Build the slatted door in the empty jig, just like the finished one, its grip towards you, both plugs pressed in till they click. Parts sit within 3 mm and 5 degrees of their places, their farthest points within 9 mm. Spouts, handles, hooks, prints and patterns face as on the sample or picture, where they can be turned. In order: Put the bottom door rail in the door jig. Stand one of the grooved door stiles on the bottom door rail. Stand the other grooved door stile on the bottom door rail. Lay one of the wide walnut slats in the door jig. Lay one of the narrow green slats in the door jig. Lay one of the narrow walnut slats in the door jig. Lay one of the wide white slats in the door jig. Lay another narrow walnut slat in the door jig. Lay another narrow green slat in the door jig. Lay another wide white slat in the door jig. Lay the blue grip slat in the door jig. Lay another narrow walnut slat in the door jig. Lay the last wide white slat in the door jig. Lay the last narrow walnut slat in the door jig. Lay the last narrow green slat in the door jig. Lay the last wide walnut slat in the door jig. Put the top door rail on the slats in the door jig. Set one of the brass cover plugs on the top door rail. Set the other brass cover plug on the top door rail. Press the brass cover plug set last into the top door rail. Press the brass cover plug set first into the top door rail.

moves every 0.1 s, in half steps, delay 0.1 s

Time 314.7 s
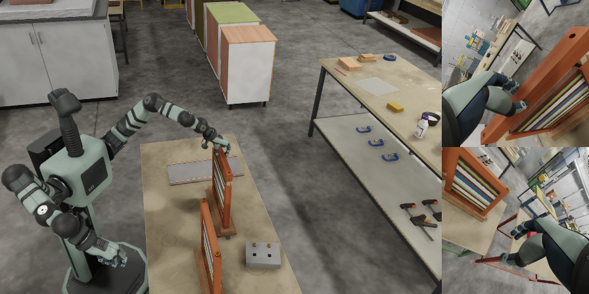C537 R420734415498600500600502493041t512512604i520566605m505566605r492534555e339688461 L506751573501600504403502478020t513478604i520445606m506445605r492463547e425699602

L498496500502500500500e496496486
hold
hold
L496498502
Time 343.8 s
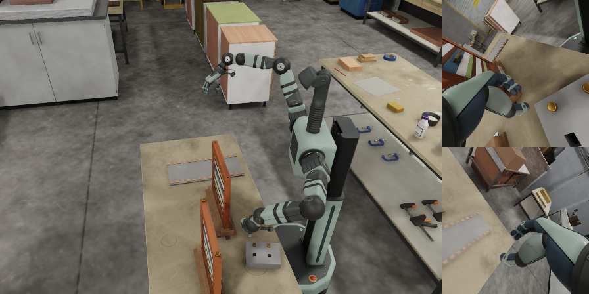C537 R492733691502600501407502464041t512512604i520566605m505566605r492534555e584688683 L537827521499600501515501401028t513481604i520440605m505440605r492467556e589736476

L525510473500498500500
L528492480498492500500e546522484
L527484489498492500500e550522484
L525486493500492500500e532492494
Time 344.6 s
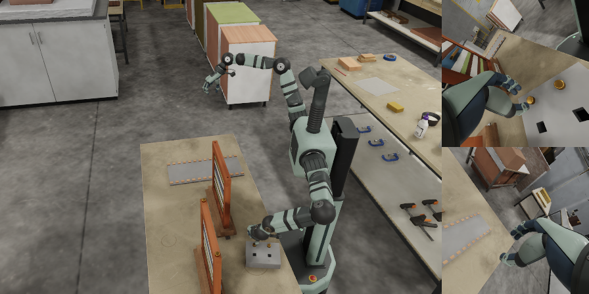C537 R492734691502600501407502464041t512512604i520566605m505566605r492534555e584688683 L545831514498600501520501402028t513481604i520440605m505440605r492467556e599739474

L502498500
hold
hold
hold
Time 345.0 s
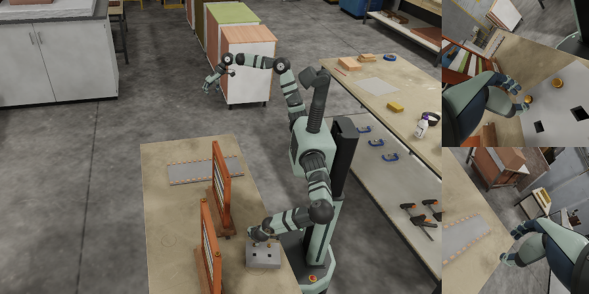C537 R492733691502600501407502464041t512512604i520566605m505566605r492534555e584688683 L545832513499600501520501402028t513481604i520440605m505440605r492467556e598739474

L502506500
L502514500500498500500
L502518500
L504516500502500500500
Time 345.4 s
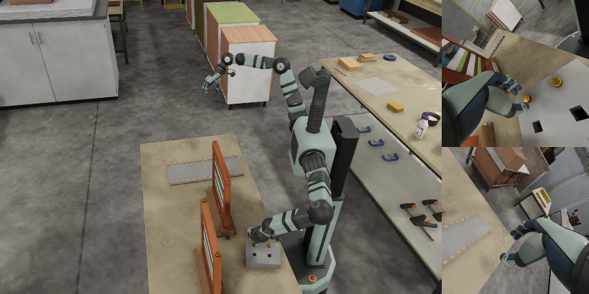C537 R492734691502600501407502464041t512512604i520566605m505566605r492534555e584688683 L545834513499600501521501402028t513481604i520440605m505440605r492467556e598740474

L504516500
L502514502500500500500
L502508502
hold
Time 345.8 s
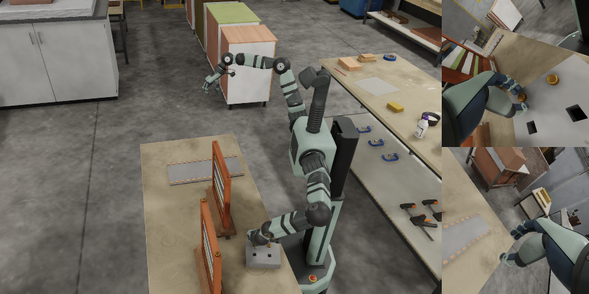C537 R492734691502600501407502464041t512512604i520566605m505566605r492534555e584688683 L545838513499600502521502402028t513481604i520440605m505440605r492467556e596742474

hold
Lt500498500i500501500m500501500
Lt500495500i500504500m500505500
hold
Lt500496500i500504500m500505500
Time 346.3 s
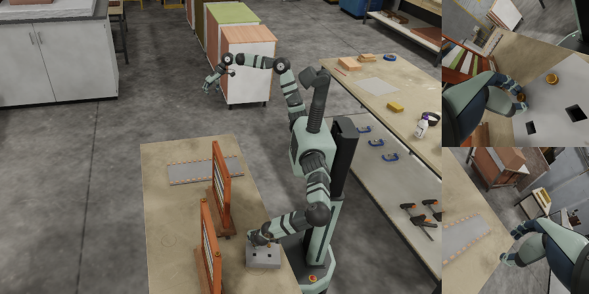C537 R492733691502600501407502464041t512512604i520566605m505566605r492534555e584688683 L545839513499600502521502402025t513479604i520441605m505442605r492467556e596742474

Lt500496500i500505500m500505500
Lm500505500
Lt500496500i500505500m500505500
Lt499500500i500505500m500501500
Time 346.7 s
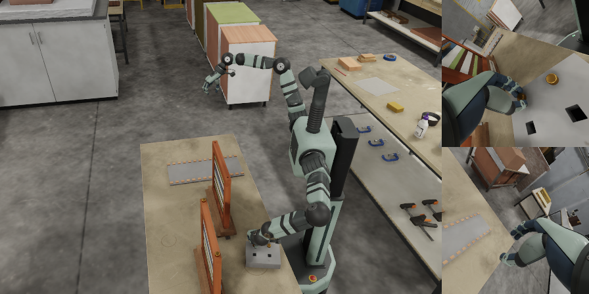C537 R492734691502600501407502464041t512512604i520566605m505566605r492534555e584688683 L545838513499600502521502402014t513475604i520447605m506448605r492467556e596742474

Lt500501500i500505500
Lt500496499i500501499m500503499
Lt501490497i499502498m499506498r500500498
Lt501487496i499503498m499507497
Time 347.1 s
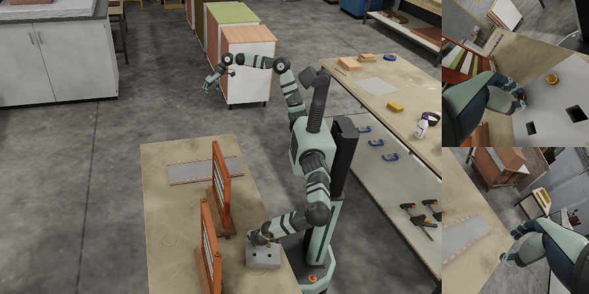C537 R492734691502600501407502464041t512512604i520566605m505566605r492534555e584688683 L545838513499600502521502402013t513475605i520450606m506449606r492467556e596742474

L502498500i499504499r500500497
Li499505499
Lr500500498
Li499506498r500500498
Lr500500498
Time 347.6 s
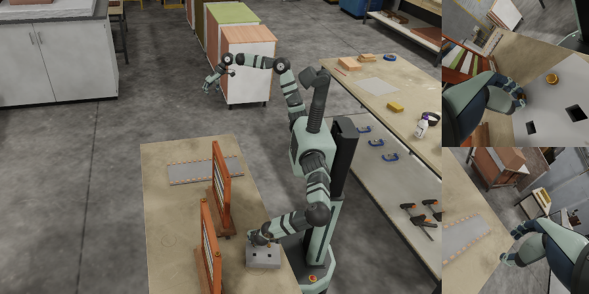C537 R492734691502600501407502464041t512512604i520566605m505566605r492534555e584688683 L545838513499600502521502402010t513473604i520449605m505450605r492467553e596742474

L502494500
L502476500r500500498
L500456502
L498444514e505462505
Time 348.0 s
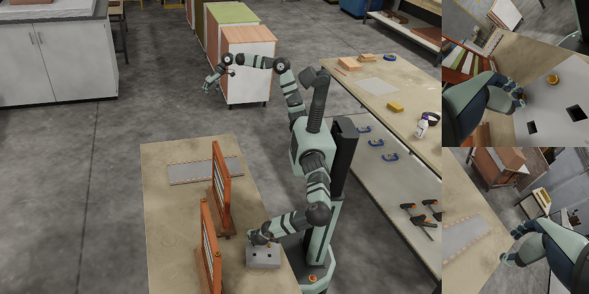C537 R492734691502600501407502464041t512512604i520566605m505566605r492534555e584688683 L545837513499600502521502402010t513473604i520450605m505450605r492467551e597742474

L492440529t500490497i499505498r500499498e504466503
L482444551498498498500e494484503
L474446570500496500500e477484509
L470446580500496500500e460468517
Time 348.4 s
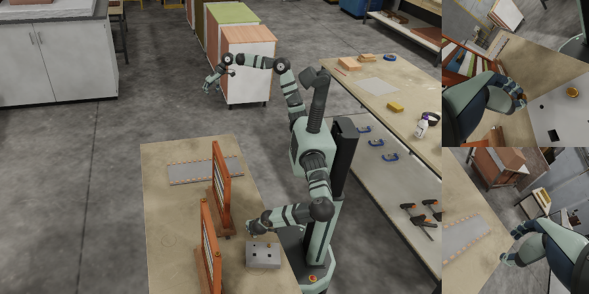C537 R492733691502600501407502464041t512512604i520566605m505566605r492534555e584688683 L542824520499600501522501402010t513473604i520450605m505450605r492466548e598736474

L468444587r499499499
L469442589500496500500
L471440588500494500500
L476438586500492502500
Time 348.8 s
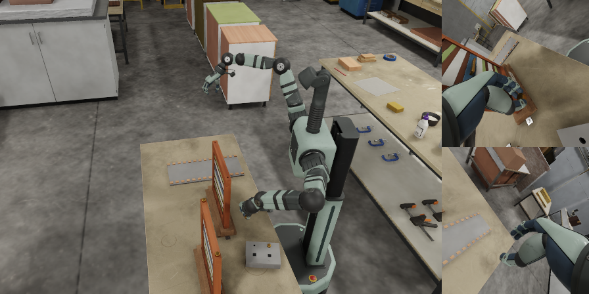C537 R492734691502600501407502464041t512512604i520566605m505566605r492534555e584688683 L535812538500600500524500403010t513473604i520450605m505450605r491465547e588727480

L480436583502490502500t500489497r500499500
L482432581502488500500
L486430580500486500500
L490426580500484500500
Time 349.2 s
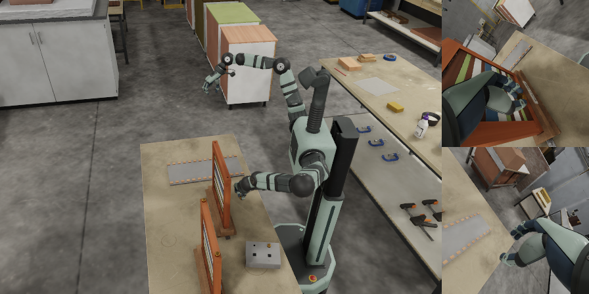C537 R492734691502600501407502464041t512512604i520566605m505566605r492534555e585688683 L530800554499600500530501405010t513473604i520450605m505450605r491464547e579716488

L492426578502484500500
L495424575502482502500
L497422575500480502500e495452553
L497424573500480500500
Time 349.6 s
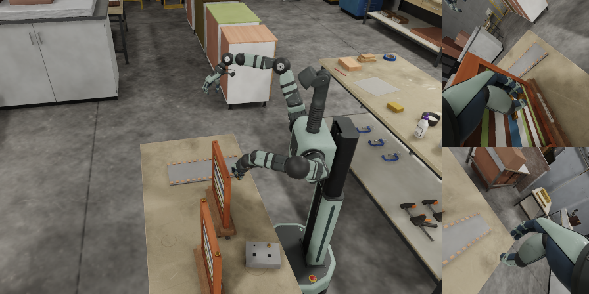C537 R492734691502600501407502464041t512512604i520566605m505566605r492534555e585688683 L527782574499600500543501410010t513473604i520450605m505450605r491464547e576704500

L491422574502478500500
L479422571502478500500
L466426567500478500500
L451430560500476500500
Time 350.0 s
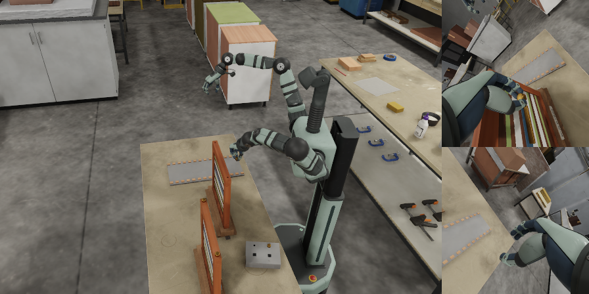C537 R492734691502600501407502464041t512512604i520566605m505566605r492534555e584688683 L525767588499600500555501416010t513473604i520450605m505450605r491464547e575694514

L436436554502476502500
L427442545502476502500
L424448538500476500500
L433472530500482500500
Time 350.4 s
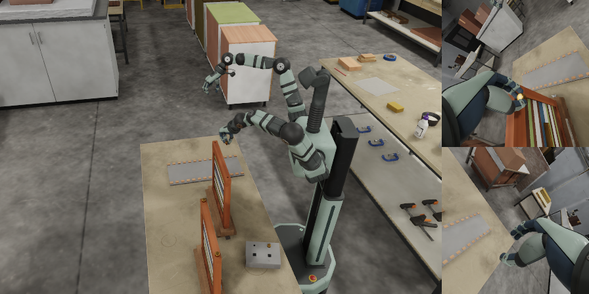C537 R492734691502600501407502464041t512512604i520566605m505566605r492534555e584688683 L512752601499600501569501428010t513473604i520450605m505450605r491464547e572689531

L448494523500486502500
L471514512500490502500
L492524501
L501516496
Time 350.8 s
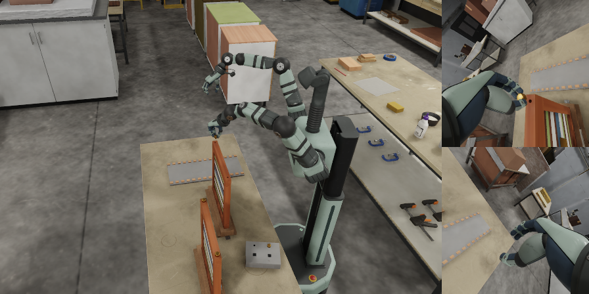C537 R492734691502600501407502464041t512512604i520566605m505566605r492534555e585688683 L498748608500600500579500438010t513473604i520450605m505450605r491464547e567690542

L503504496
hold
hold
hold
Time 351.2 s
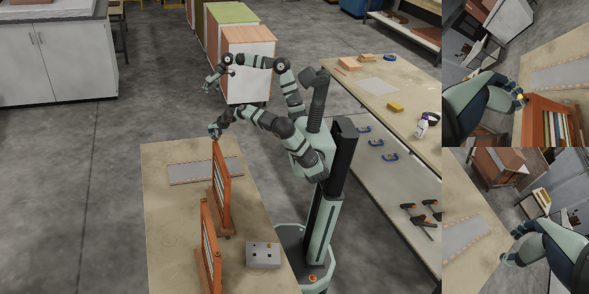C537 R492734691502600501407502464041t512512604i520566605m505566605r492534555e585688683 L498751608499600500579501438010t513473604i520450605m505450605r491464547e567691542

hold
hold
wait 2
L503498496
hold
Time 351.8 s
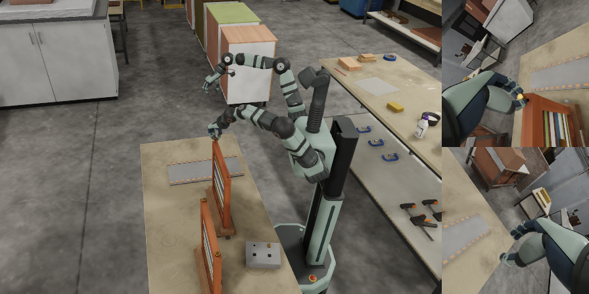C537 R492734691502600501407502464041t512512604i520566605m505566605r492534555e585688683 L498751608499600500579501438010t513473604i520450605m505450605r491464547e567691542

L503498496
hold
hold
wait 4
L502502498
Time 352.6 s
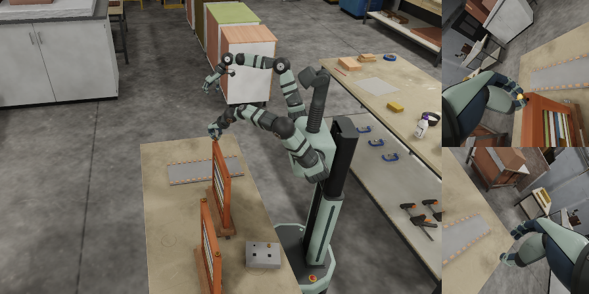C537 R492734691502600501407502464041t512512604i520566605m505566605r492534555e585688683 L498751608499600500579501438010t513473604i520450605m505450605r491464547e567691542

L500506496
L500508496
L502508498
L502508498
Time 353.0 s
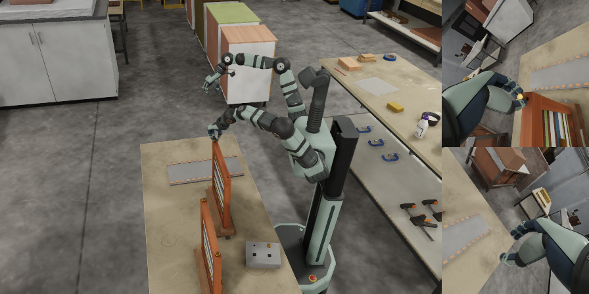C537 R492734691502600501407502464041t512512604i520566605m505566605r492534555e585688683 L498752607499600500579501438010t513473604i520450605m505450605r491464547e566691541

L504508498
L504506498
Lt499488496
Lt499487495i499506498
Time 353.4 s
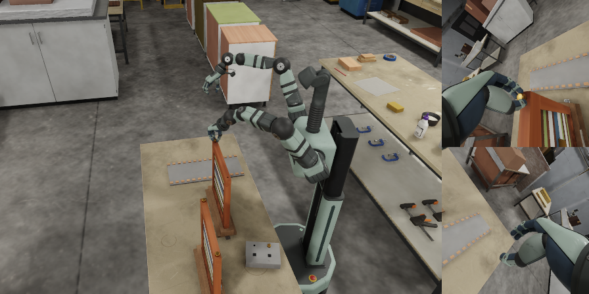C537 R492734691502600501407502464041t512512604i520566605m505566605r492534555e585688683 L498753608499600500579501438010t513473604i520450605m505450605r491464547e566692541

Lt500485495i499507498m500507497
hold
hold
L502502498497500504500t502478491i498511496m500511495
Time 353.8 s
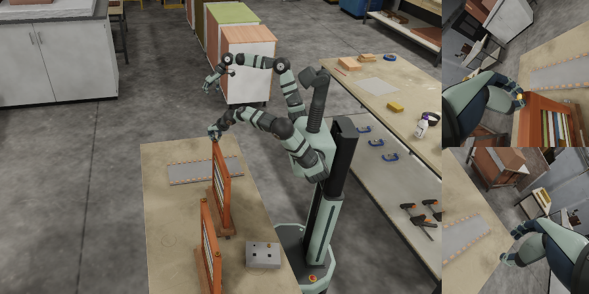C537 R492734691502600501407502464041t512512604i520566605m505566605r492534555e585688683 L498753608499600500579501438010t512472604i520450605m505450605r491464547e566692541

L502504500493500509500t503473487i497514494m500514493
L504504498t503472487
L503504496496500502500m499515493
L503506496t504472487
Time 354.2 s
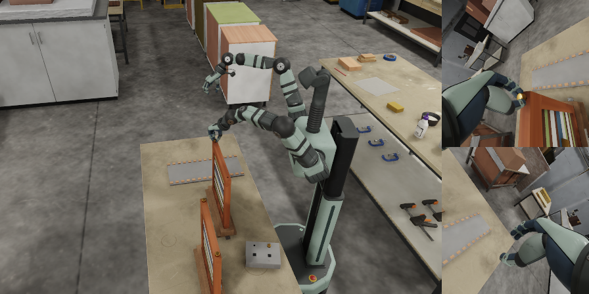C537 R492734691502600501407502464041t512512604i520566605m505566605r492534555e585688683 L498753608495600497579502438009t511472604i519451605m507449605r491464547e567691543

L504508498
L504512498
L501516496500500498500
L501516496t506472487m497516492
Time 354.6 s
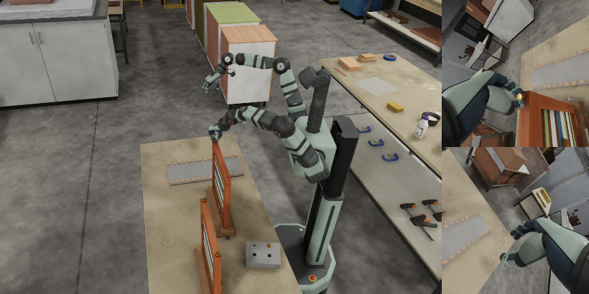C537 R492734691502600501407502464041t512512604i520566605m505566605r492534555e584688683 L498754608495600497579502438009t510472604i519451605m507449606r491464547e567691543

L501514496
hold
hold
hold
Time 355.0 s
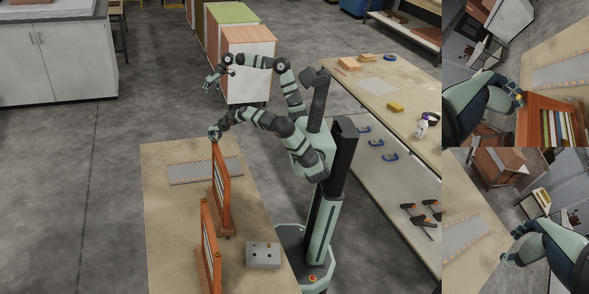C537 R492734691502600501407502464041t512512604i520566605m505566605r492534555e584688683 L498755608495600497579502438007t510471603i518450605m501452605r491464547e566691543

L503504496t506475488i499513495m504512493
L503498496500500500500t504482493i500509497m504509496
L504498498t501494498i500504499m501503499
L504498500t498500500i499501500m497501500
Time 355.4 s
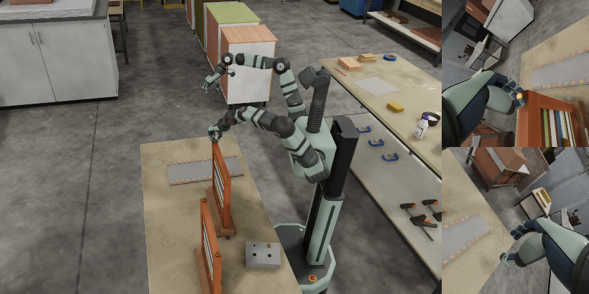C537 R492734691502600501407502464041t512512604i520566605m505566605r492534555e584688683 L497754607495600497579502438008t513471604i520449605m504451605r491464547e567691543

Lt498501500i498500500m497500499
hold
Lt499500499i499499499m499499499
Lt500503500i500497500m500496500r500501502
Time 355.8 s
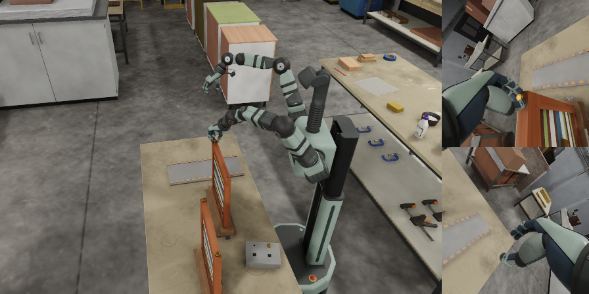C537 R492734691502600501407502464041t512512604i520566605m505566605r492534555e585688683 L498754608495600497579502438011t511473604i519448605m500451605r491464547e567691543

Lt501508500i500492499m501491500r500501504
Li501490500m502491501r500501504
Li501494500m503494500r500501505
Lt501502501i501499501
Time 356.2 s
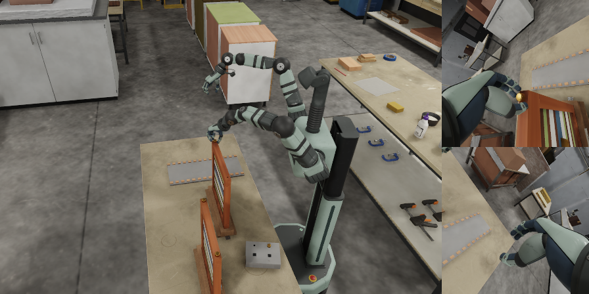C537 R492734691502600501407502464041t512512604i520566605m505566605r492534555e585688683 L498754608495600497579502438026t512480604i519440605m501442605r491465551e567691543

Lm503499500r501501504
hold
hold
hold
L504478498
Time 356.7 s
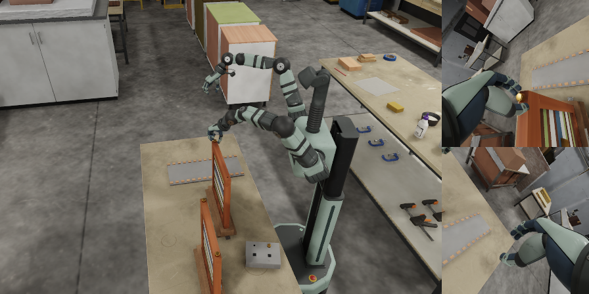C537 R492734691502600501407502464041t512512604i520566605m505566605r492534555e585688683 L498754608495600497579502438028t512481605i520440606m505441605r492466555e567691543

L509458495500502500500
L531466486502510498500e513492472
L553488475504516498500e513496446
L574508463503522496500
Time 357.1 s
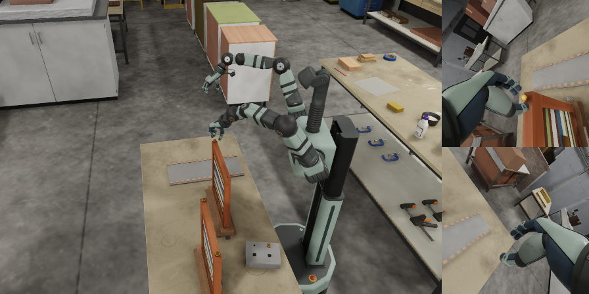C537 R492734691502600501407502464041t512512604i520566605m505566605r492534555e585688683 L501749607495600497576502436028t512481605i520440606m505441605r492466555e569689540

L585522453503528496500
L578540444503530496500
L563558438501530496500
L542570434500526496500
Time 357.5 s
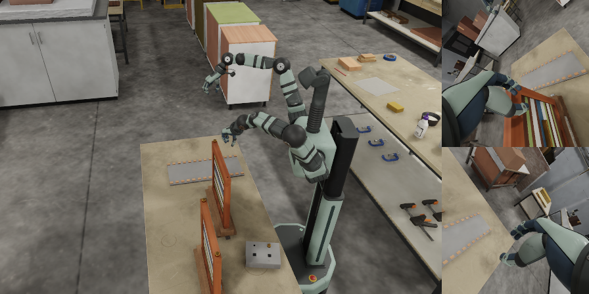C537 R492733691502600501407502464041t512512604i520566605m505566605r492534555e585688683 L517754598498600501563502422028t512481605i520440606m505441605r492466555e575690523

L530578430500524498500
L524578431500522500500
L523580429500522500500
L523578429500522500500
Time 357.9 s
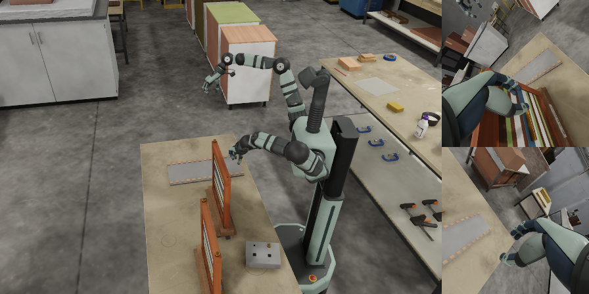C537 R492734691502600501407502464041t512512604i520566605m505566605r492534555e584688683 L525770583499600501547501412028t512481605i520440606m505441605r492466555e576698507

L525578428500522500500e499556444
L527576428498522500500e505556445
L529574426498522500500
L533568425500522500500
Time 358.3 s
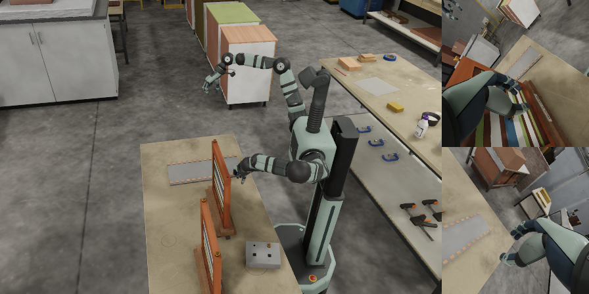C537 R492734691502600501407502464041t512512604i520566605m505566605r492534555e585688683 L530788568499600501531502405028t512481605i520440606m505441605r492466555e577710494

L537564425500520500500
L542560420498520500500
L544556418498520500500
L546552418498520500500
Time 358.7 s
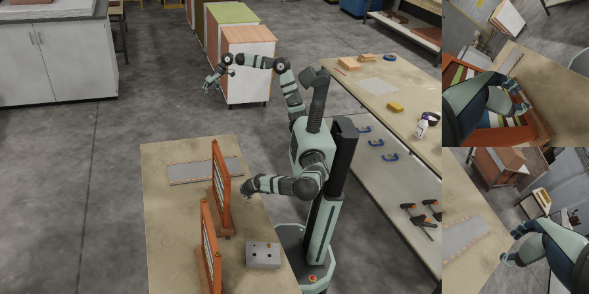C537 R492734691502600501407502464041t512512604i520566605m505566605r492534555e585688683 L538803551499600502516502401028t512481605i520440606m505441605r492466555e584721483

L548548417498520500500
L552544417498518500500
L554542417500518500500e546518484
L556542418500518498500e521474503
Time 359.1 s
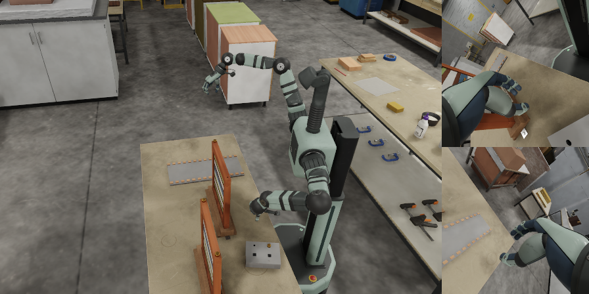C537 R492734691502600501407502464041t512512604i520566605m505566605r492534555e584688683 L549814533499600501501501400028t512481605i520440606m505441605r492466555e597730476

L554542419498516498500e494446519
L546546432498514500500e478458519
L536550449498512500500e466484514
L522548469e463502509
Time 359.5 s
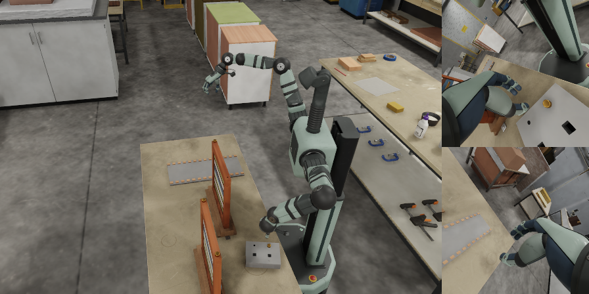C537 R492734691502600501407502464041t512512604i520566605m505566605r492534555e584688683 L560824516499600502489502401028t512481605i520440606m505441605r492466555e597723478

L508538487e468512504
L504520498e480508502
L502506502e492504501
Le498502500
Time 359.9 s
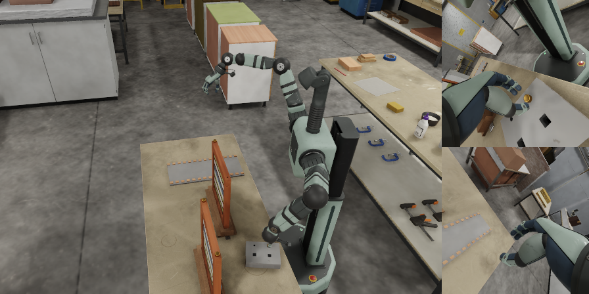C537 R492734690502600501407502464041t512512604i520566605m505566605r492534555e584688683 L563833512499600501486501401028t512481605i520440606m505441605r492466555e591724479

L502498502
hold
hold
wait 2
L500498504
